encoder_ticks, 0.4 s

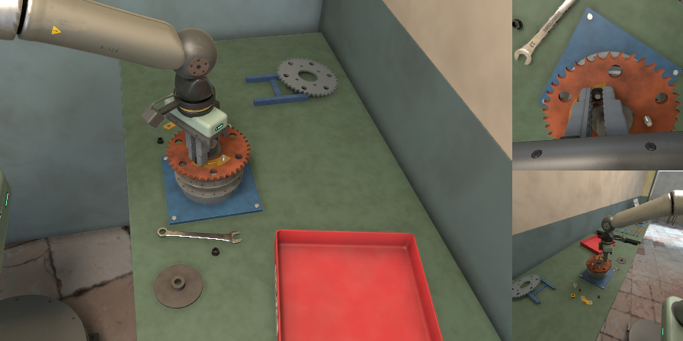R joints 21 23 26 95 -11 64 151, 552 -15 123, 0 0 -100, -59 81 0, 11. Torso joints 426. Camera 487 -669 777, 18 66 -73, 97 -22 4
2293,2313,2342,3134,1922,2774,3768,11,426

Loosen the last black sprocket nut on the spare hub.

2377,2333,2458,3134,1865,2785,3262,0,426
